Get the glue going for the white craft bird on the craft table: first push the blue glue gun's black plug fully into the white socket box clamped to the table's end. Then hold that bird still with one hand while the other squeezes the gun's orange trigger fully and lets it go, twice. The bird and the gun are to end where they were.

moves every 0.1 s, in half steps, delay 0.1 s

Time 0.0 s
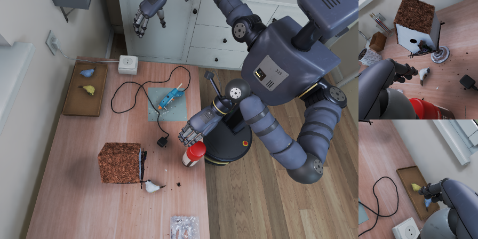C564 R490641422500600500419500441096t515488623i521606624m504606625r487607622l472604602e546620502 L534659319500600500581500559096t515512623i521394624m504394625r487393622l472396602e613630280

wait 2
Ri501500500r500489501l500498501
Ri502500500m501500500r500458494l502476507
Ri502500500m502500500r502437467l506446496
Rm502500500r503449447l507439468
Rr502477457l505461455
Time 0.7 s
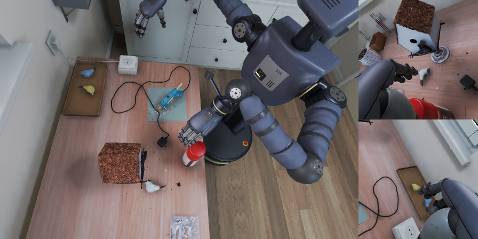C564 R490641422500600500419500441096t515488623i523605624m505606625r488563614l474577609e546620502 L534659319500600500581500559096t515512623i521394624m504394625r487393622l472396602e613630280

Rl501488464
Rr500500496l500500486
Rr500500498l500502495
Rr500500498l500501497 Lm500502500
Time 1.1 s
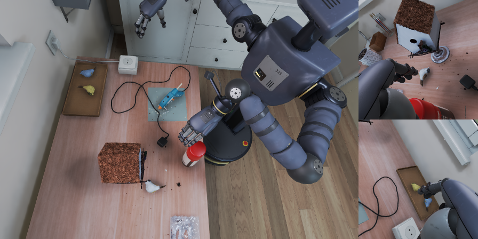C564 R490641422500600500419500441096t515488623i523606624m506606625r490540571l478538563e546620502 L534659319500600500581500559096t515512623i521394624m504394625r487393622l472396602e613630280

Rr500500498 Li498500500m500519499r500511501l500502501
Rr500500498l501500498 Li496500500m500544485r500542494l502524507
Rr500500498l501500499 Li495500500m501555462r502563467l506554496
Lm502541456r503551448l507561468
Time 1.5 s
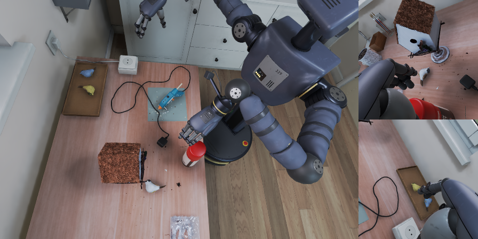C564 R490641422500600500419500441096t515488623i523606624m506606625r490540568l479539560e546620502 L534659319500600500581500559086t515512623i518395624m504428617r487423620l473411608e613630280

Li498500500m502518469l504537454
Rr500501499 Lm501504487l502511463
Lm500501494l500500484
Lm500500495r500499495l501500495
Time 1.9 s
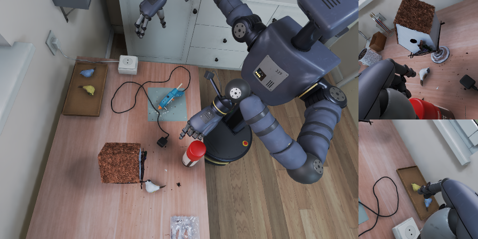C564 R490641422500600500419500441096t515488623i523606624m506606625r490540567l479539559e546620502 L534659319500600500581500559072t515512623i516395624m506456578r490461571l479461563e613630280

R501500498 Ll500500498
R503500497497500497500
R508502490492502493500
R512504483486502491500
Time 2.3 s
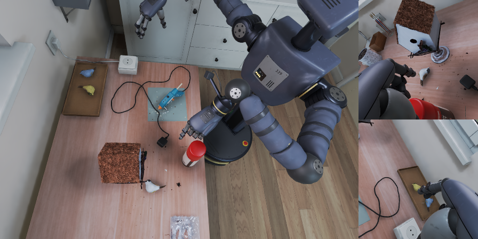C564 R490641421501600498419500441096t515488623i523606624m506606625r490540566l479539559e546620502 L534659319500600500581500559072t515512623i515394624m506456574r490460567l479461560e612630280

R514506477481504487500e501508503
R518506470477504482500e503504503
R524502466472506476500e501506503
R529500459466508470500e501514504
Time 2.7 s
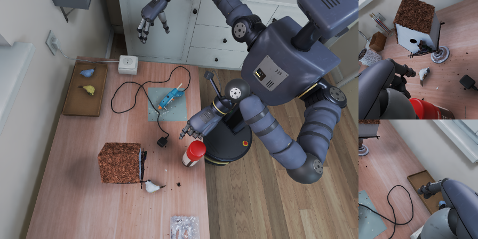C564 R494642415513598483417501444096t515488623i523606624m506606625r490540566l479539559e546622502 L534659319500600500581500559072t515512623i515394624m506456574r490460566l479461560e612631280

R532496454462510464500e499518504
R534492450459512459500e499520504
R534484448456512454500e496522501
R534474448452514448500e497522501
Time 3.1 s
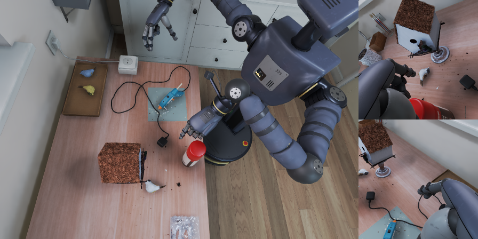C564 R502640403536581454414509449096t515488623i523606624m506606625r490540566l479539559e546625503 L534659319500600500581500559072t515512623i515394624m506456574r490460566l479461560e612630280

R530464449451516439500e496524501
R525456449449518432500e494528500
R518450453450518424500
R508442458450518418500e491528497
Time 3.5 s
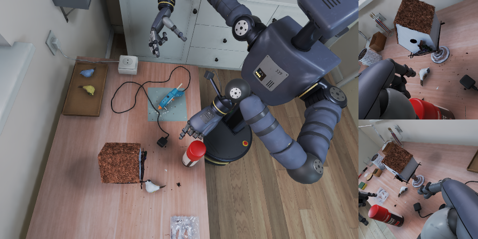C564 R509630391557536426418531452096t515488623i523606624m506606625r490540566l479539559e545630503 L534659319500600500581500559072t515512623i515394624m506456574r490460566l479461560e612630280

R494440466450518409500e493522496
R482440473450518403500e491524495
R467448478453516396500e487530494
R453458484457514389500e487526489 Le502496501
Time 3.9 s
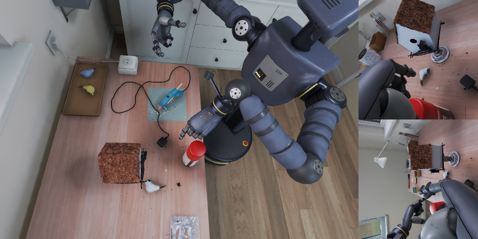C564 R507615384546467418445562444096t515488623i523606624m506606625r490540566l479539559e543636502 L534659319500600500581500559072t515512623i515394624m506456574r490460566l479461560e612631280

R441474487459512383500e483526488
R433492486460510379500e482526485
R427516484464506376500e480522483
R428540482469504373500e481520481
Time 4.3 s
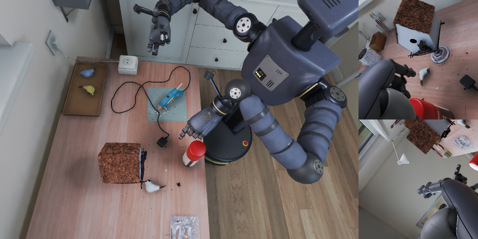C564 R491609381487426434501567426096t515488623i523606624m506606625r490540566l479539559e540642499 L534659319500600500581500559072t515512623i515394624m506456574r490460566l479461560e613630280

R434566478474504371500e480518478
R446582471476504372500e479516476
R463586464478502377500
R480574459484504389500
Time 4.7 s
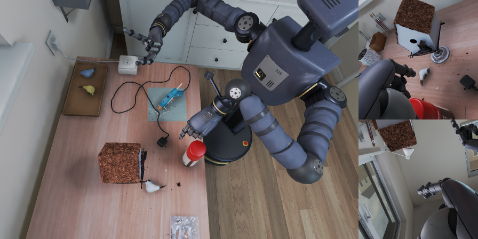C564 R475625377425459448546524415096t515488623i523606624m506606625r490540566l479539559e536646494 L534659319500600500581500559072t515512623i515394624m506456574r490460566l479461560e612630280

R487536468496512418500e474498470
R496488488510518457500e480492478
R503462505519520481500e484486480
R506460513523518487500e485486482 L502498501
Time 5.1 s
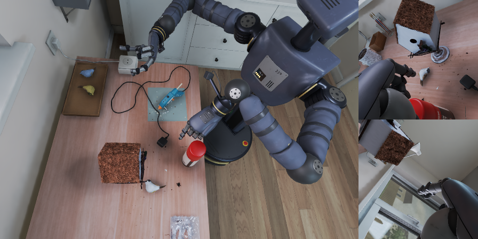C564 R472631372410501457543501410096t515488623i523606624m506606625r490540566l479539559e530646488 L534659319500600500581500559072t515512623i515394624m506456574r490460566l479461560e612631280

R504482512525514481500e482488477
R506508508527512471500e480494472
R509522503527508465500e479496470
R520528503527502463500e479494468
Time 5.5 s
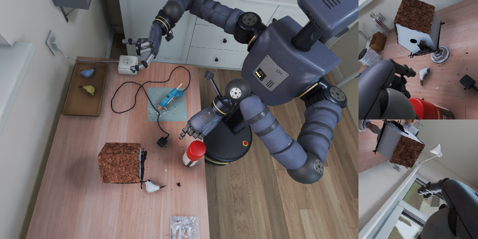C564 R473630374408524469535511407096t515488623i523606624m506606625r490540566l479539559e526644483 L534659319500600500581500559072t515512623i515394624m506456574r490460566l479461560e613630280

R532526505529498463500e479494463
R540520507530496468500e480490464
R544516508529492470500e483490469
R547516510529490472500e484490467
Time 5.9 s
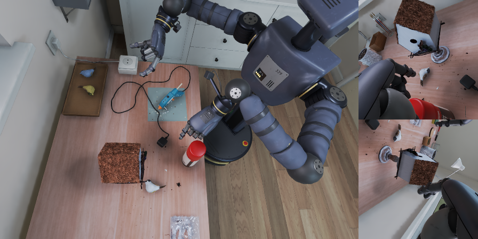C564 R481636376419552475541521411096t515488623i523606624m506606625r490540566l479539559e522642476 L534659319500600500581500559072t515512623i515394624m506456574r490460566l479461560e613630280

R547524505529488465500e482496460
R534548486520492454500
R516576465508502446500
R502590456501512446500
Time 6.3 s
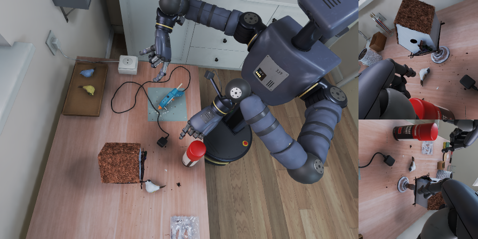C564 R490645375440578481554521418096t515488623i523606624m506606625r490540566l479539559e519642468 L535659319500600500581500559072t515512623i515394624m506456574r490460566l479461560e613630280

R498586457499516451500
R498576463499516460500
R501566471499514466500
R503554478501510473500
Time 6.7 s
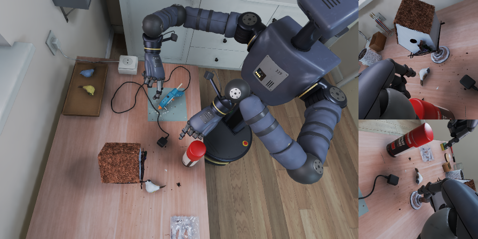C564 R491664366468594486548503413096t515488623i523606624m506606625r490540566l479539559e517649460 L534659319500600500581500559072t515512623i515394624m506456574r490460566l479461560e613630280

R504542482501508479500
R502532488499508485500e499506496
R501520492499506489500e500502500
hold
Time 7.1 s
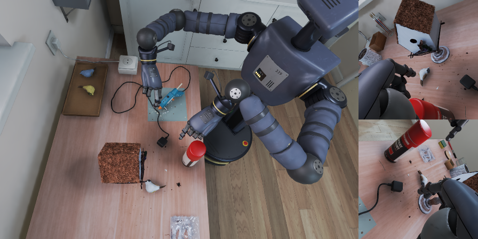C564 R492673363482598487543496410096t515488623i523606624m506606625r490540566l479539559e516653457 L534659319500600500581500559072t515512623i515394624m506456574r490460566l479461560e613630280

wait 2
R500500500
R501502498500498500500t500505501i500492501m500495500 L501498496t500495501i500504501
R507512485499494502500t500512501i500485501m500488500 L500496481503498503500t500488501i500511501
R513522473501490503500t500511501i501486501m500488500 L498492461506496506500t500488501i500512501
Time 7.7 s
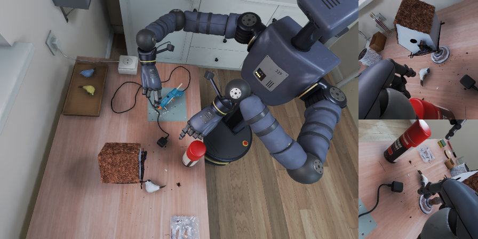C564 R492673362483598487543496410096t515489623i523603625m506605625r490540566l479539559e516653457 L534659319500600500581500559070t515511623i515396624m506456574r490460566l479461560e613630280

R519530462501486503500t500513500i501489500m500488500 L498488436511494512500t500496501i500503501
R522536455501484503500t500512500i500491500m500488500 L499484415514492515500t500485501i500515501m500500499r500500498l500500499
R522538453501484503500t500510500i500496500m500489500 L498482404516490516500t500496500i500505500m500500501r500500499l501500500
R520536454499484504500i500496500m500495500 L497482402518490516500t500499499i500501499m500500501
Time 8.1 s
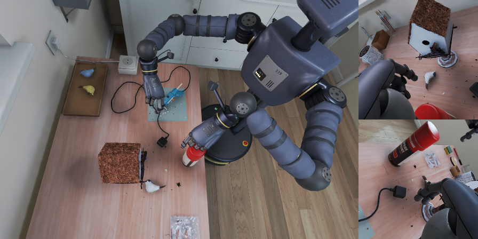C564 R496680355483598486551497414068t515505624i524586626m506589625r490540566l479539559e516656450 L534656306492599507578502562052t515499625i515407626m506456574r490460566l478461560e621633275

R519534456499484504500t500504500 L492494404519488519500t500502499i500498499r500500501
R519536456499484502500t501514499i499492499m500494499r500500497l500500498 L486510409520488522500t501483499i501517499m500500498r500500499l500500498e547526480
R521536456499484502500t500505500i500498500m500497500r500500499l500500499 L477532418520488523500t500499500i500501500m500500499r500500501l499500500
R521536456501484503500t500497500i500501500m501500500l500500501 L470552433520486523500
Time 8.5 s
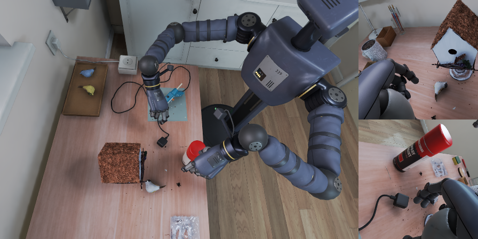C564 R500688345483597484562498421053t515514624i524581625m506583625r490540566l479539559e516660441 L531655286478595520572503569042t515492625i516415626m506456574r490460566l479461559e632639269

R519536456501484504500m500503500r500500501 L464570450520486522500m500500501r500500501l500500501
R519536456499484504500m500502500r500500501 L461580459520488522500
R519536456499484502500 L460584463522488522500
R519534456499484502500 L460584468520486522500
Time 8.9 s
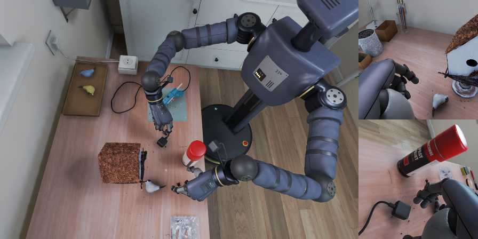C564 R504696335483597482571500429055t515512624i524582625m506583625r490540566l479539560e517664431 L523668274460586531565503576046t515495625i515412625m506456574r490460566l478461559e636650269

R519530462499486502500 L461588472516488520500e495552515
R514524471499488502500 L461588478515490518500
R507514485499494502500 L463590485513492513500
L465592492508494509500
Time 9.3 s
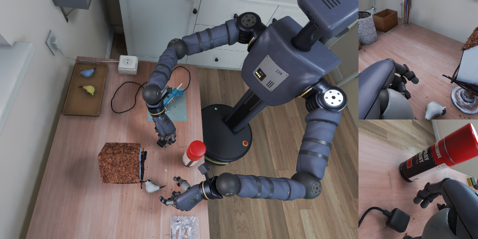C564 R508702327483597480578501437056t515511624i524582625m506583625r490540566l479539560e519666422 L514687268446575538558501581047t515495625i515411625m506456574r490460566l479461559e635662272

L467588497
R500498500 L472580503501498503500
L480562504
L487542502
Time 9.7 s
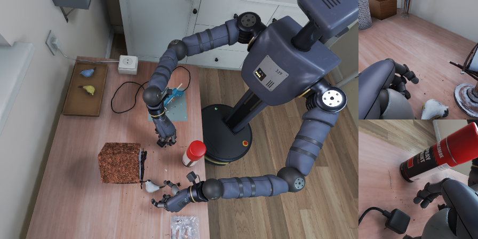C564 R508703326483597480578501438056t515511624i524582625m506583625r490540566l479539560e519666422 L506706267442571540556500583047t515495625i515411625m506456574r490460566l479461559e629671278

L494520500e490500505
hold
hold
hold
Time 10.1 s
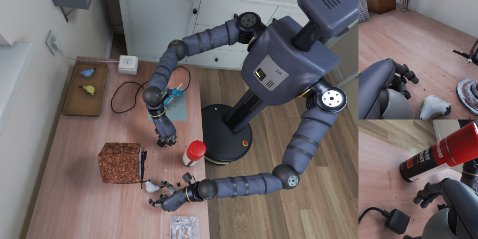C564 R508703326483597480578501438056t515511624i524582625m506583625r490540566l479539560e519666422 L505712267441570540556500583047t515495625i515411625m506456574r490460566l479461559e626672280

R500516500
R499532497
R497546497
R497548497
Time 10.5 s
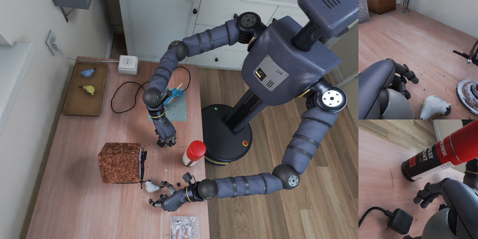C564 R508706326483597480578501438056t515511624i524582625m506583625r490540566l479539560e520667421 L505711267441571540556500583047t515495625i515411625m506456574r490460566l479461559e626673280

R499542497501500498500e506512496
R499530497e504506495
R499516497
hold
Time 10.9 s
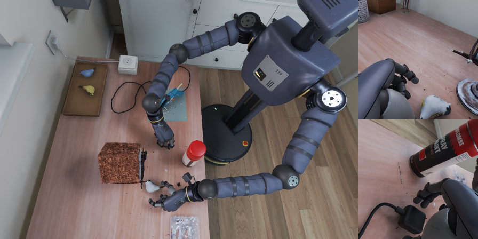C564 R508715325484597480578500438056t515511624i524582625m506583625r490540566l479539560e521670420 L505712267441571540556500583047t515495625i515411625m506456574r490460566l479461559e626673280

hold
Rt500505500i500496500m500496500
Rt500506500i500495500m500495500
Ri500495500m500495500
Rt500504500i500495500m500495500
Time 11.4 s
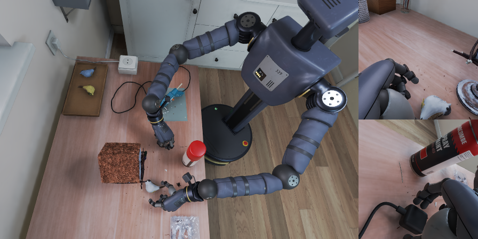C564 R508716325484597480578500438050t515515624i524579625m506580625r490540566l479539560e521671420 L505711267441571540556500583047t515495625i515411625m506456574r490460566l479461559e626673280

Rt500504500i500495500m500495500
Ri500495500m500495500
Rt500504500i500495500m500495500
Rt500504500i500495500m500495500
